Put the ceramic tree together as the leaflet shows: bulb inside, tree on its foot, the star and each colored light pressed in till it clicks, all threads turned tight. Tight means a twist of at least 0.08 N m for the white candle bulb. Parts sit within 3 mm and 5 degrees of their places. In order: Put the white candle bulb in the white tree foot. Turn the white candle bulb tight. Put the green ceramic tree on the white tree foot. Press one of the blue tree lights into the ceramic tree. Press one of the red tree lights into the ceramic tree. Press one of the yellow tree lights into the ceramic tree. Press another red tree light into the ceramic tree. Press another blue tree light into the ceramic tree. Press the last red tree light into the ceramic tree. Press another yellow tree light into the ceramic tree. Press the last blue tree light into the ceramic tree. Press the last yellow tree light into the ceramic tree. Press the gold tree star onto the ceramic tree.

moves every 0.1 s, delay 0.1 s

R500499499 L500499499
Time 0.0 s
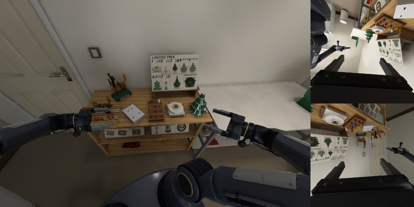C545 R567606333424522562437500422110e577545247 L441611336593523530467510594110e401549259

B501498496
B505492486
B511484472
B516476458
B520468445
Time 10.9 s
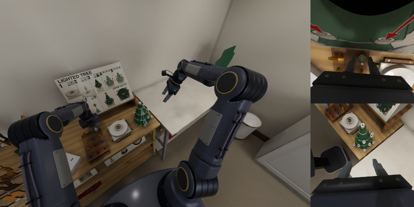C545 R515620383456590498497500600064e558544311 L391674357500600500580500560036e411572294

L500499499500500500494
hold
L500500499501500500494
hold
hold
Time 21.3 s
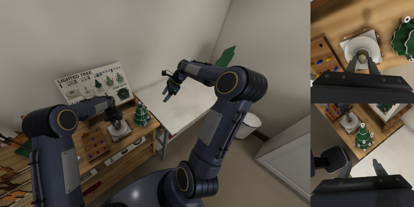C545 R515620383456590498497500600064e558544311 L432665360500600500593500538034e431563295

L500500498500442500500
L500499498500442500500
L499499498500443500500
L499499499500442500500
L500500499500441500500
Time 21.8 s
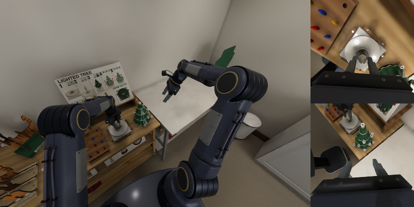C545 R515620383456590498497500600064e558544311 L432665360500600500524500597034e439562295

L500500499500441500500
L499499499500443500500
L499499499500442500500
L500499499500443501500
L500499499500444501500
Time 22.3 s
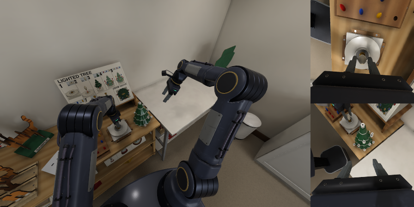C545 R515620383456590498497500600064e558544311 L432665360501600500426501567034e449564297

L500499499500449500500
L499500498501457500494
L499500499501473500500
L500499499500488500500
L500499499
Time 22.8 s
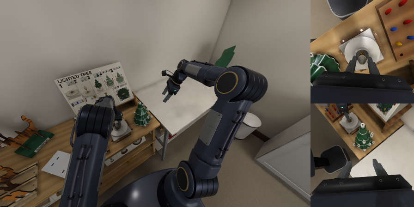C545 R515620383456590498497500600064e558544311 L432666360500600500400500493034e457566297

hold
L499499498500501500494
hold
L500499499500500500494
hold
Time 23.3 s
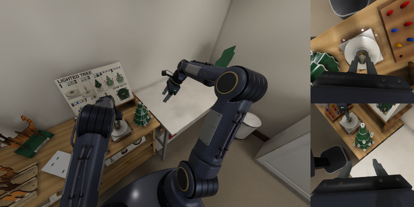C545 R515620383456590498497500600064e558544311 L432665360500600500400500491024e457566297

hold
L500499499500501500500
L500499499500512500500
L500499499501528500500
L500499498501542500500
L500500498500551500500
L500500498500558500500
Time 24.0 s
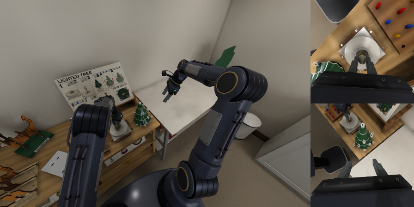C545 R515620383456590498497500600064e558544311 L432665360500600500403500526024e454565297

L500500498500558500500
L500500498500558500500
L500500498500557500500
L500500498500559499500
L500500498500558499500
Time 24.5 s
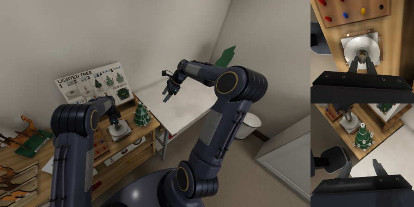C545 R515620383456590498497500600064e558544311 L432666360499600500474500597024e444562296

L500500498500558500500
L500500498500558500500
L500500498499557500500
L500500498499558500500
L500500498500558500500
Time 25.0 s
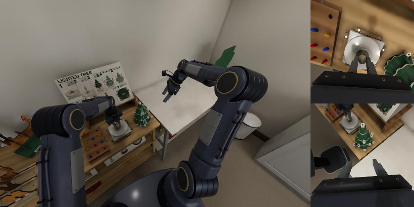C545 R515620383456590498497500600064e558544311 L432666360500600500571500570024e434562295

L500500498500558500500
L500500498499559500500
L500500498499558500500
L500500498500557500500
L500500498500557500500
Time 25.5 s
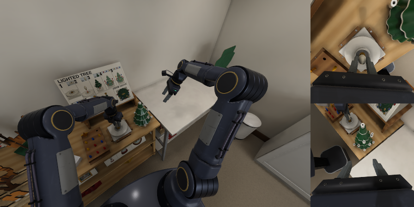C545 R515620383456590498497500600064e558544311 L432666360500600500596500473024e424565294

L500500498500559500500
L500500498500559500500
L500500498500559500500
L500500498500558500500
L500500498500557500500
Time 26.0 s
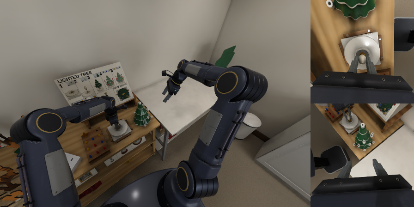C545 R515620383456590498497500600064e558544311 L432666360500600500524500403024e416568293

L500500498500557500500
L500500498500559500500
L500500498500558500500
L500500498500559500500
L500500498499557500500
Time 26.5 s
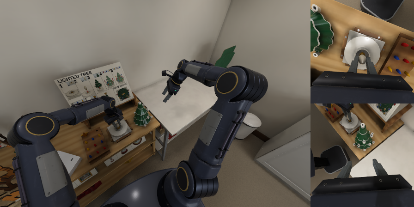C545 R515620383456590498497500600064e558544311 L432666360500600501428500431024e409573293

L500500498499551500500
L500500498500542500500
L500500498500527500500
hold
L500500498500502500500
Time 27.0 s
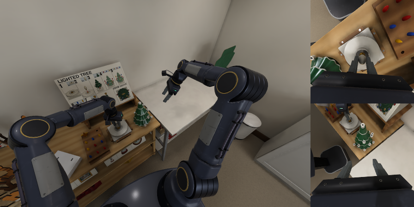C545 R515620383456590498497500600064e558544311 L432666360500600500400500505024e405577293

hold
L500500498500500500511
hold
hold
hold
L500500499500498500500
